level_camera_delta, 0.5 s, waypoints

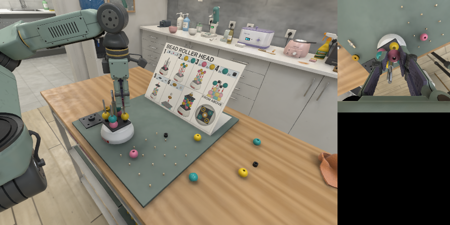R -141 299 499, 0 100 0, 26 0 -97, 26. Base. Camera 470, 3 57 82, 100 -6 0

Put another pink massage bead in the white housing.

R500536500500500500492 B500500500
